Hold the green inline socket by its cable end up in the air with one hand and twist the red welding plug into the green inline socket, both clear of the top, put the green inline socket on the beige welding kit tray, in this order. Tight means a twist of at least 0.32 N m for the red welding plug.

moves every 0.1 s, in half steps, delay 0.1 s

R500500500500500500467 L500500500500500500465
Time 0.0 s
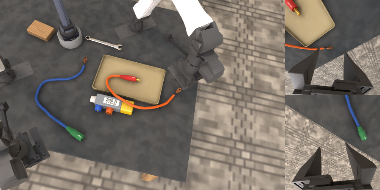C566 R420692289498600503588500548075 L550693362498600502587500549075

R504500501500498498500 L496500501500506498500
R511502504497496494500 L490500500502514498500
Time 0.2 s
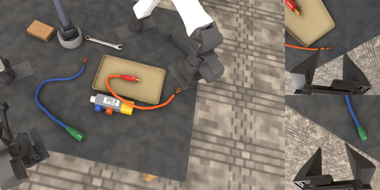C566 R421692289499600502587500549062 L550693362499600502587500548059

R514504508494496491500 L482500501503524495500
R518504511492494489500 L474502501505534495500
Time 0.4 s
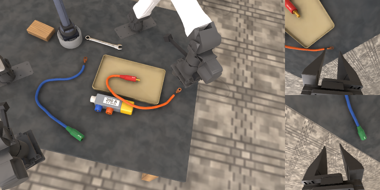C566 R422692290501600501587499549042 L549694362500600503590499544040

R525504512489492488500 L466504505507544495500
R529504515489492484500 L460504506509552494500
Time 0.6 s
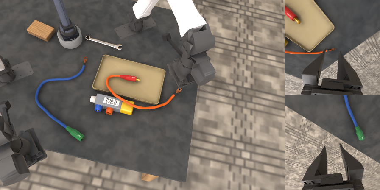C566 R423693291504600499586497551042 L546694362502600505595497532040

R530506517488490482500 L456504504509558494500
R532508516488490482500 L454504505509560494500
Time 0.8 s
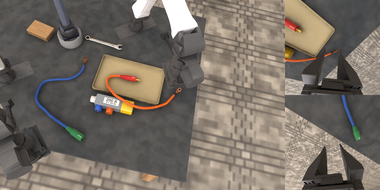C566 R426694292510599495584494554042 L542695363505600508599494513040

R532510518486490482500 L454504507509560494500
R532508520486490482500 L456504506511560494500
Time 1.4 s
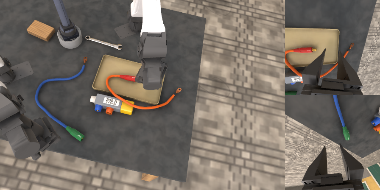C566 R436697297529595485577487563042 L528697364516598512587492452040

R530506521486490480500 L454504505511560494500
R532508520486490482500 L454506505511562494500
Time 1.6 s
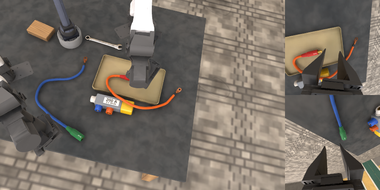C566 R439697299536592482573484566042 L523697364520597511575492435040

R530510519488490482500 L454506505511562494500
R530512517488490482500 L454506505511562492500
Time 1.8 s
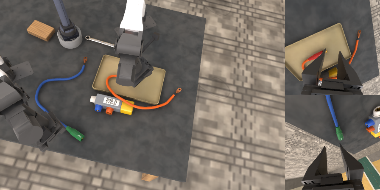C566 R442698301542588480570483569042 L519698365525596511560494420040

R528514517488490482500 L454508503511560492500
R528516519488490480500 L454514503511560494500
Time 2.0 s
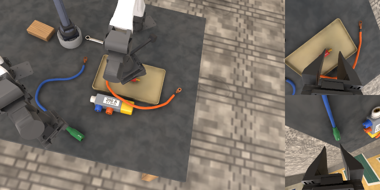C566 R445700303548585478567481572042 L514699365529595509541496409040

R528516519488490482500 L458516502509558494500
R526514517491490483500 L460516504509554494500
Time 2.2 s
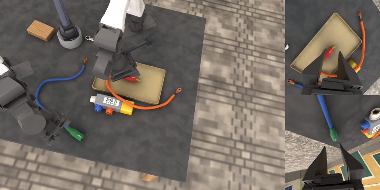C566 R447701304554581476563480575042 L510700365532594506522499402040

R523512514491492485500 L466516503509546494500
R516510511491494487500 L472516501507538495500
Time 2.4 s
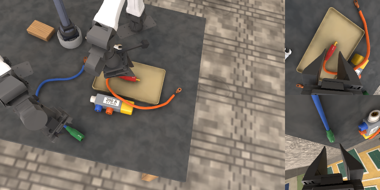C566 R450703306559577476559479578042 L506702365535594503504502400040

R514508509494494491500 L480514502505530495500
R510506508497496493500 L486512501504522497500
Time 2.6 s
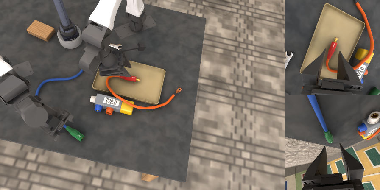C566 R452704307563574475557479580042 L503704365537593501490505401040

L492506500504514497500
R503502504
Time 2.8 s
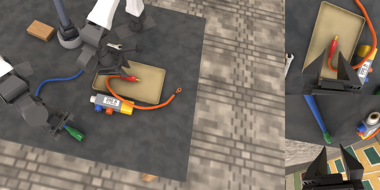C566 R452705307564572474556479580042 L502705365537593500485506401040

R502500502 L500500500
L500500500500500500500
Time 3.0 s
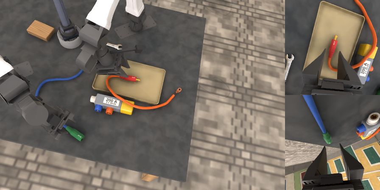C566 R452705308564572474556479580042 L502705365537593500484506401040

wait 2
R502512498500502500500 L500512500501506504500
R501526494500506502500 L500524502503510507500
R500538492501508504500 L499536504503512507500
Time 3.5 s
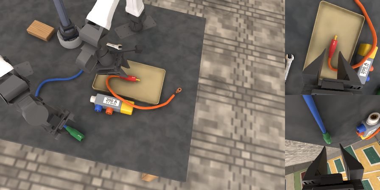C566 R452705307564572474556479580042 L502705365537593500483506402040

R498542492500508502500 L499544504503510504500
R499542496 L500544502502506502500
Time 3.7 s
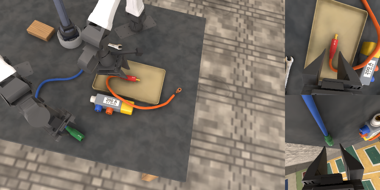C566 R452709306563573472559479578042 L502709366534594500479507403040

R500538500 L502540500
R502530500 L500532500
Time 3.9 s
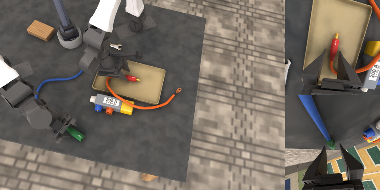C566 R452713306562573471560479577042 L502713366534594499477508403040

R500524502 L500526502
R500500500 L500498500500500500500
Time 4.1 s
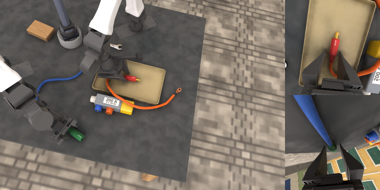C566 R452715306562573471560479577042 L502716366534594499476508403040

hold
hold
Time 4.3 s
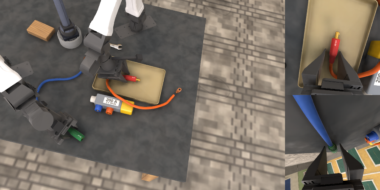C566 R452715306562573471560479577042 L501717366534594499476508403040

hold
hold
R500500500500500500460 L500500498500500500460
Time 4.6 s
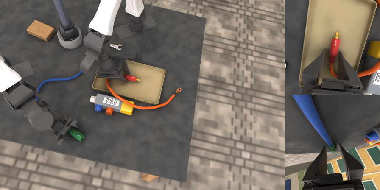C566 R452715306562573471560479577042 L502716366534594499476508403040

R500500500500500500460
R500502500500500500460
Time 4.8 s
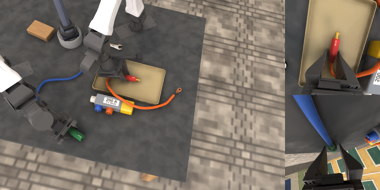C566 R452715306562573471560479577024 L502716366534594499476508403021

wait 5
R500500500
R502482498496498501500 L500482500498496502500
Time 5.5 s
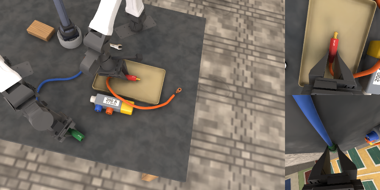C566 R452715306562573471560479577024 L502716366534594499476508403021

R503462495492496500500 L500460500497490505500
R509444492483492497500 L499442496495478507500
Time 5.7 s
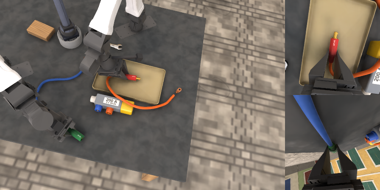C566 R452714306561573471560481578024 L502714366533594500478508403021

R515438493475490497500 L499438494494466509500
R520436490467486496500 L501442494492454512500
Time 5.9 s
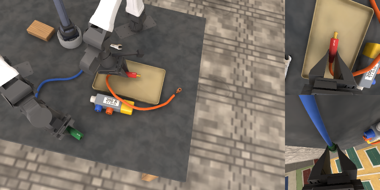C566 R452710306562572469558485580024 L501709366530595502486506401021

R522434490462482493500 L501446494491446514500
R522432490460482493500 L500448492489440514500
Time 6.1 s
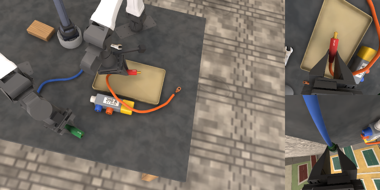C566 R453705305563569465554493584024 L501704366526597505502504400021

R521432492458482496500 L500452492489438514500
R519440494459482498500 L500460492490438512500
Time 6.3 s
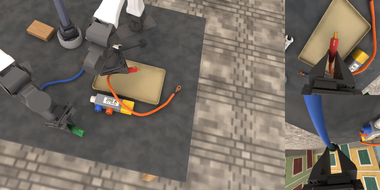C566 R455700305566564461548504588024 L501699365519598505523501403021

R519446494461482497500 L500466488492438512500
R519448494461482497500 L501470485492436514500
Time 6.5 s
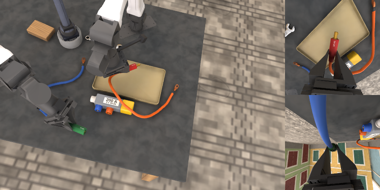C566 R456695305568559458543515589024 L500696364513599506543500409021

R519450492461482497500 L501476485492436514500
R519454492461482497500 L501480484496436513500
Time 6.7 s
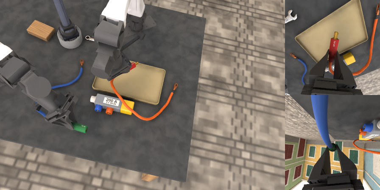C566 R457692305571555455537525589024 L500694362506600505561501421021

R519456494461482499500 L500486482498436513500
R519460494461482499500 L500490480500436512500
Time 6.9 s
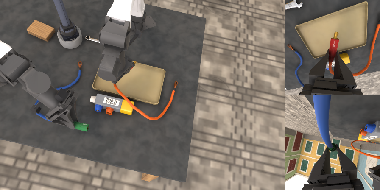C566 R458690305573551454531536588024 L499692360500600505576503436021

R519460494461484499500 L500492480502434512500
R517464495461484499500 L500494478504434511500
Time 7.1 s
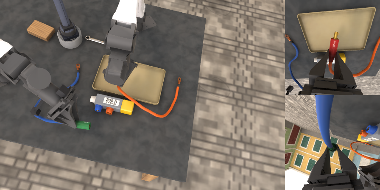C566 R460687305575546453523548584024 L499692358493600504591509459021

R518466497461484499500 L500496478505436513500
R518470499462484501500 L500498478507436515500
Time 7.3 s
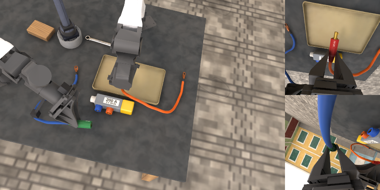C566 R461687305577543452519556581024 L499692356488599504596512474021

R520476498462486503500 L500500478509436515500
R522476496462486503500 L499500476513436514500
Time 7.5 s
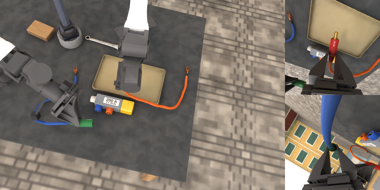C566 R462686306578540452513565575024 L498692354482598503598518496021

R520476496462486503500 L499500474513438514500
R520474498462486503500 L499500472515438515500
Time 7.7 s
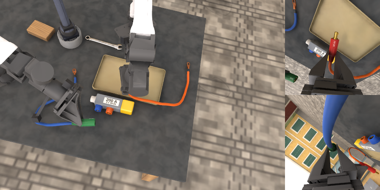C566 R463686306579537452507573568024 L498692351477597503596522517021

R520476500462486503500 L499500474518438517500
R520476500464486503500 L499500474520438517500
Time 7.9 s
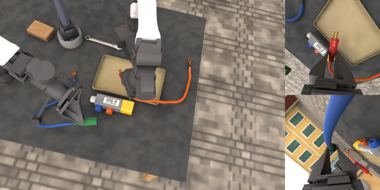C566 R465685307581534452500582558024 L498693347470595502586527543021

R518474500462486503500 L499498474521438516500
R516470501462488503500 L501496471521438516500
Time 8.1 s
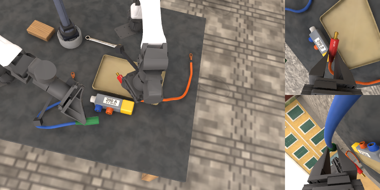C566 R466685307582532453496586551024 L498693345465594501577528557021

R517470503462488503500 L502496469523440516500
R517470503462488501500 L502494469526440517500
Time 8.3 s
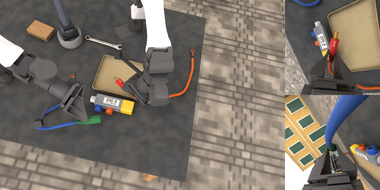C566 R467685308583530453491591541024 L498693342460592500563527573021

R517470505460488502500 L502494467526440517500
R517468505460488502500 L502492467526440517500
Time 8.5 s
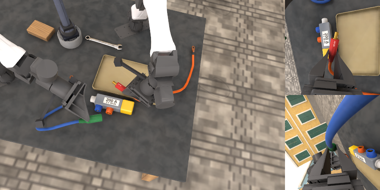C566 R468684308584527454487594531024 L498693339455589500545523586021

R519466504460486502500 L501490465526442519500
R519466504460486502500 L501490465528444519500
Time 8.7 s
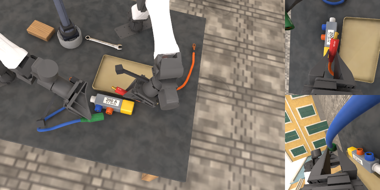C566 R470683309586524455483597519024 L499693336451587497526517595021

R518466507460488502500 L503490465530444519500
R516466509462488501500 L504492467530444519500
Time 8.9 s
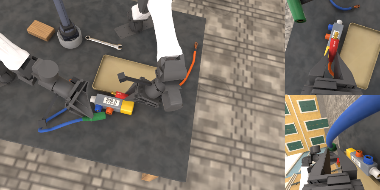C566 R471683310587522456479598507024 L499692332446584496507509599021

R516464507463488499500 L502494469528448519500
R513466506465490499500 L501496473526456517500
